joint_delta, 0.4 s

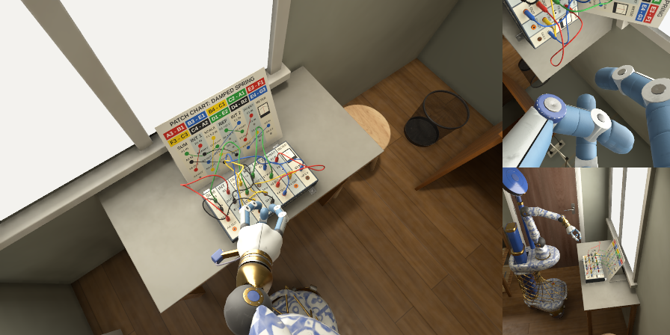R joints 13 -17 17 132 -53 41 84, 441 -107 329, 54 -56 -63, 45 -44 78, 26, tips 0 28 102, 15 9 146, -15 9 147. Torso joints 460. Base. Camera 332 14 995, 30 -22 -93, -58 -82 1

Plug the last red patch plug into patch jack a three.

R501502503500496502505514t500482531i517510501m484510501 B500500500
